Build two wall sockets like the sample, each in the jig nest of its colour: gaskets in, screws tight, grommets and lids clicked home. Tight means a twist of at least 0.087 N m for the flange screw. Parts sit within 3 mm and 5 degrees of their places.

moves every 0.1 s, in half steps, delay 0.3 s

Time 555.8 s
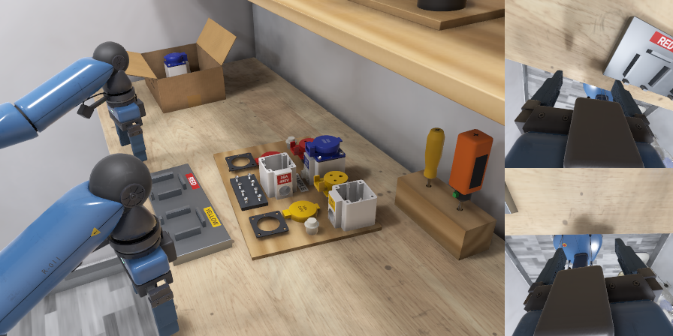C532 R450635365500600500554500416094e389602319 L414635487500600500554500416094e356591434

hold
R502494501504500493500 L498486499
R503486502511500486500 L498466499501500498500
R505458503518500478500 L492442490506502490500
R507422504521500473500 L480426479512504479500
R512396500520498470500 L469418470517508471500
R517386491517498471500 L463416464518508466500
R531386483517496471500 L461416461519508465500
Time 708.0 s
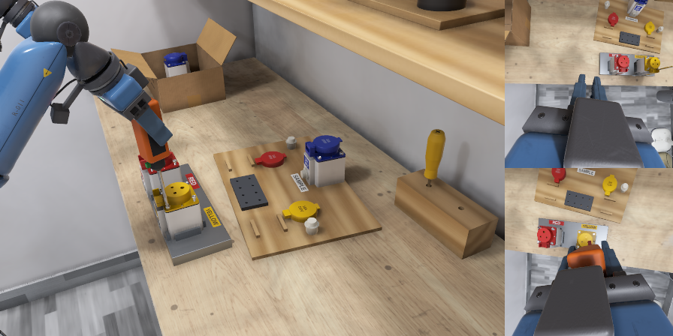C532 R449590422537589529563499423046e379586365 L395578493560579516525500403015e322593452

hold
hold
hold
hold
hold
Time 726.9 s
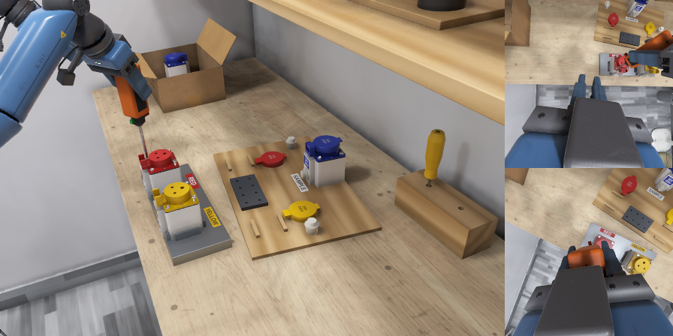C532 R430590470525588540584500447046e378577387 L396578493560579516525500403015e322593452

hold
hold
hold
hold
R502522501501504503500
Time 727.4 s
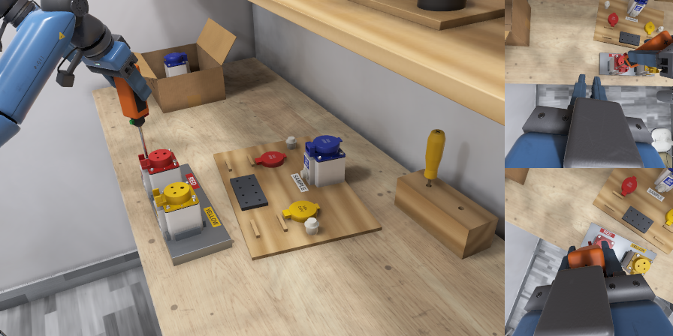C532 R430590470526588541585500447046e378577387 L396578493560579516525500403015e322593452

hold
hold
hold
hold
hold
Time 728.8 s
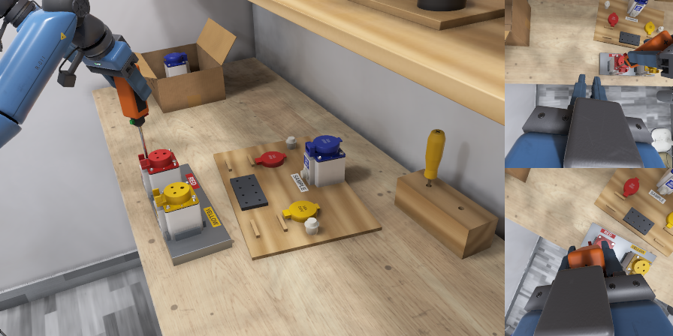C532 R429590470524588542587500451046e378577387 L396578493560579516525500403015e322593452

R500480500
R510466503501504498500
R524462507501510498500
R546470516500520500500
R561484522500526500500
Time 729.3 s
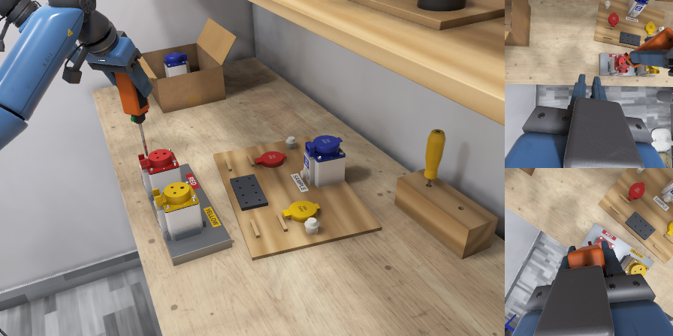C532 R430588471520588543591500458046e380576387 L396578494559579515525500403015e322593452

R550504518500520500500
R525520508500510500500
R506516501
hold
hold
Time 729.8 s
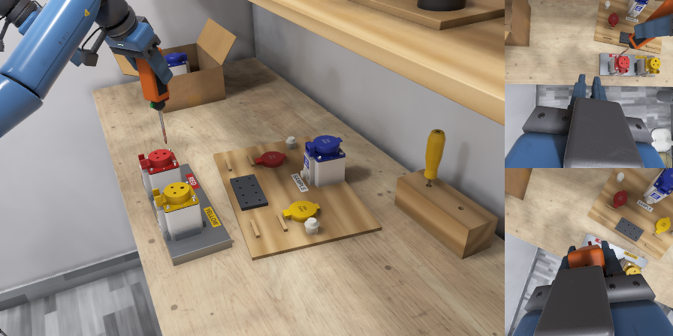C532 R442585475526588539582500443046e385569394 L396578494559579515525500403015e322593452

hold
hold
hold
R501498498
R501498498
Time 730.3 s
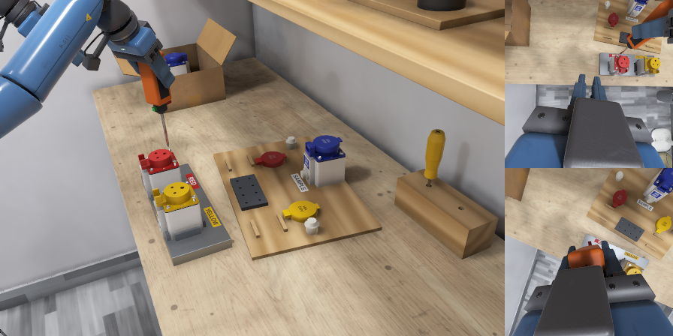C532 R442586475527588539582500443046e385569393 L396578494559579516525500403015e322593452

hold
hold
hold
hold
R499502497502502501500
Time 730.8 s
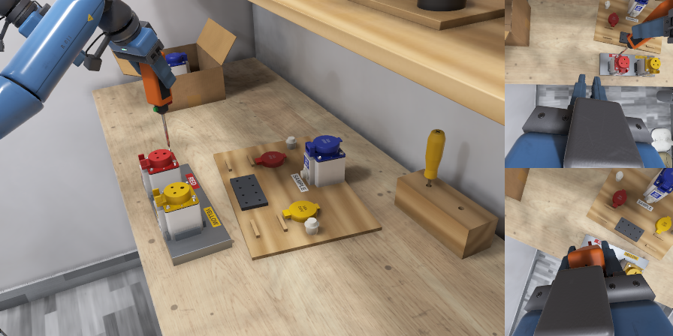C532 R442586475527588539582500443046e385569393 L396578494559579515525500403015e322593452

R499506497
R499508497
R498510499
R498512499
R498514499
R500516500
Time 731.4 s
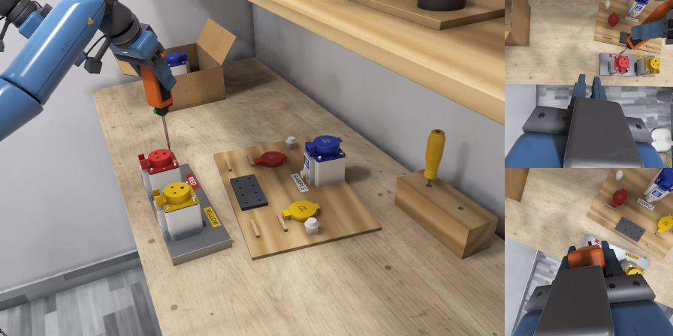C532 R442588475527588539582501442046e385570393 L396578494559579515525500403015e322593452

R500522500
hold
R502524501
hold
R502526501
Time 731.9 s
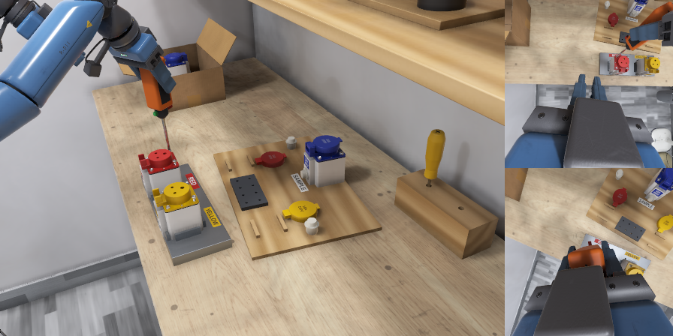C532 R442589475527588539582500442046e385570392 L396578493560579516525500403015e322593452

hold
R502526501
hold
R502526501
R502526501
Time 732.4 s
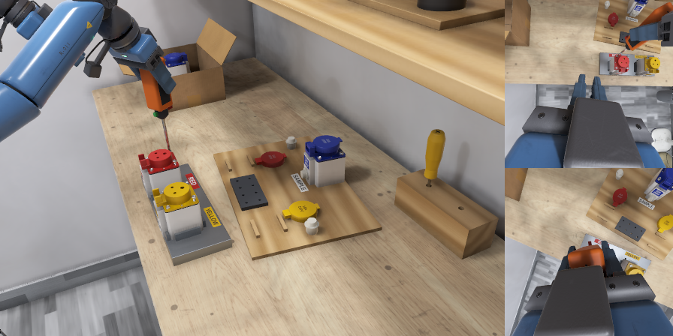C532 R442589475527588539582500442046e385570392 L396578493560579516525500403015e322593452

R501528503
hold
R502528501
hold
hold
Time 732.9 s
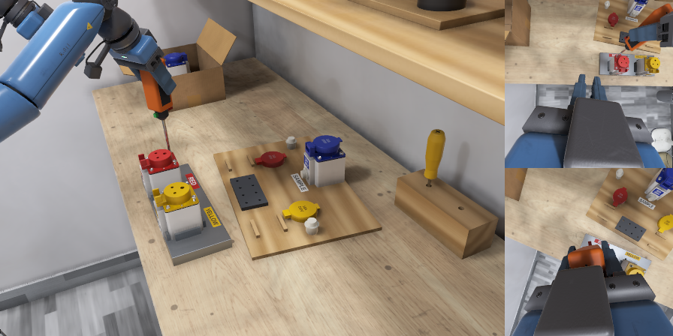C532 R442590475527588539582500442046e385570392 L396578493560579516525500403015e322593452

hold
hold
hold
hold
hold
